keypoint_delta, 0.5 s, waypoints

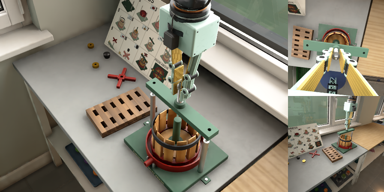R 97 621 647, -1 100 0, 61 1 -79, 22. Base. Camera 906, -1 71 71, 100 1 0

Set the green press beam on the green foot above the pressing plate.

R499506501504500487490500505 B500500500
